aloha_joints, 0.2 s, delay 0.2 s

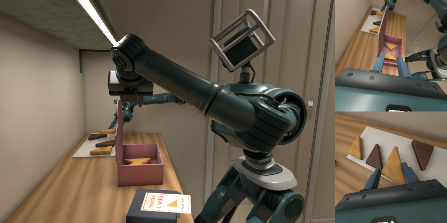R joints 83 82 -87 87 -69 49 -32, 536 -458 927, 59 33 -74, 48 -88 -1, 60. L joints 96 44 -67 78 -46 87 -53, 494 129 1148, -11 -79 -60, -99 14 0, 34. Torso joints 331. Base. Camera 564 771 1224, -26 -95 -16, -96 26 2
[1.668, 0.760, -1.171, 1.356, -0.804, 1.526, -0.927, 0.31, 1.452, 1.429, -1.514, 1.518, -1.209, 0.851, -0.567, 0.54, 0.331, 0.000, 0.000, 0.000]

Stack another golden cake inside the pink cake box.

[1.668, 0.760, -1.170, 1.356, -0.804, 1.526, -0.927, 0.31, 1.480, 1.536, -1.497, 1.986, -1.678, 0.822, 0.153, 0.52, 0.331, 0.000, 0.000, 0.000]
